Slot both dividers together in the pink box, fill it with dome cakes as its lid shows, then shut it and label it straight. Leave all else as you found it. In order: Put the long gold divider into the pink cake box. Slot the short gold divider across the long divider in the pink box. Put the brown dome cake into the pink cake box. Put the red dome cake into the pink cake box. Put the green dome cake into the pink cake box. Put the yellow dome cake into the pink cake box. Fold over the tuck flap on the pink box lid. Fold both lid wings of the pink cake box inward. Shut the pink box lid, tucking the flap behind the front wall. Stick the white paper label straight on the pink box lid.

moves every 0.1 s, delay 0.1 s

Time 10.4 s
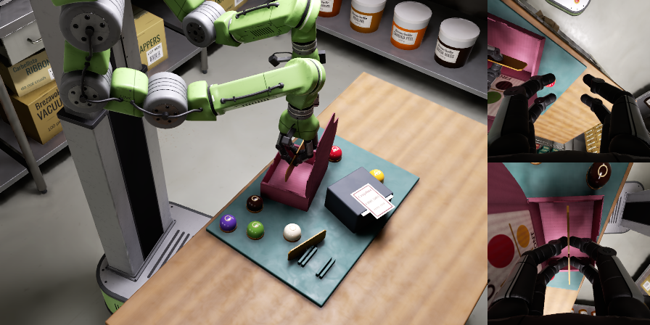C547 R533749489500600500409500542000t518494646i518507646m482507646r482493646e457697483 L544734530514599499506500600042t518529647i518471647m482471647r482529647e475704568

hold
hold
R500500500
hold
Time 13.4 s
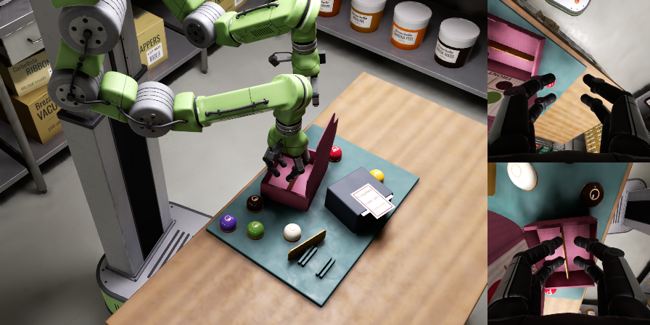C547 R525753479502600501414501552016t518484646i518516646m482516646r482485646e448702481 L543734530514599499506500600042t518529647i518471647m482471647r482529647e476704567

R490502443499517501500
R508504445499515501500
R525505447499514501500
R537506448499513501500
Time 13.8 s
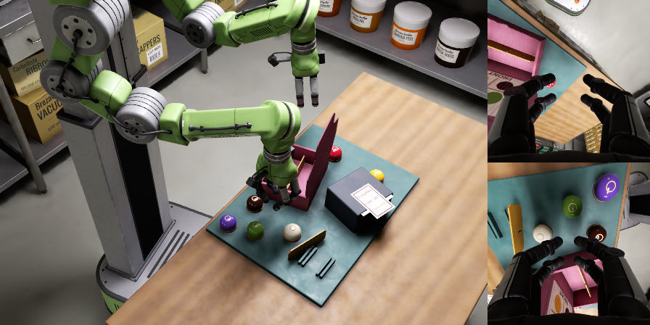C547 R520753456502600501429501571016t518484646i518516646m482516646r482484646e446703476 L543734529514599499506500600042t518529647i518471647m482471647r482529647e476704567

R538506454499511501500
R531506465499508501500
R519505478499505500500
R508502490
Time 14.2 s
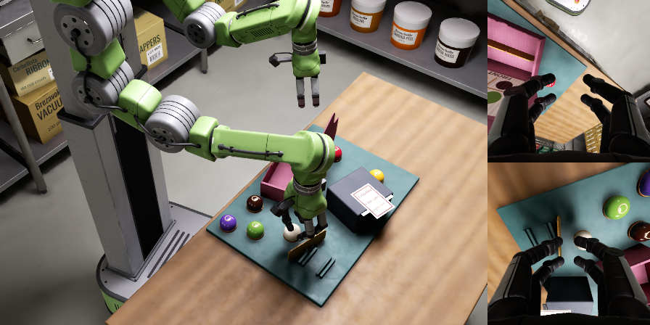C547 R535756437499600501441499581016t518484646i518516646m482516646r482484646e464700467 L544734529514599499506500600042t518529647i518471647m482471647r482529647e476704567

hold
hold
R500499501
R500503501
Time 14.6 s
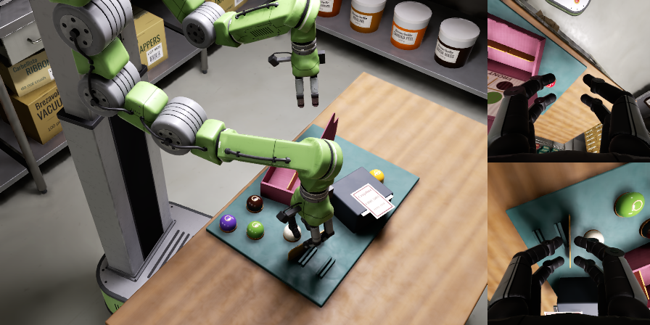C547 R537757435500600500443500582016t518484646i518516646m482516646r482484646e466700465 L543734530514599499506500600042t518529647i518471647m482471647r482529647e475704568

R500508501
R499512502500501500500
R499511501
R499511501t500505500i500496500m500495500r500504500
